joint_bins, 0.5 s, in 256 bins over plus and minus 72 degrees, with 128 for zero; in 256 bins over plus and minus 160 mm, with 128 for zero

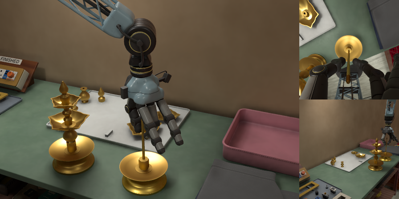R joints -49 39 -64 118 45 53 53, 617 1 191, -1 0 -100, -5 -100 0, 19, tips 0 -22 176, 30 124 157, 0 20 178, -30 122 159. Torso joints 488. Base. Camera 47 -746 780, 55 69 -46, 78 -63 -2

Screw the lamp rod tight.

142 116 149 128 110 118 50 33 128 128 128 128 128 128 128 128 128 128 128 128 128 128 128 128
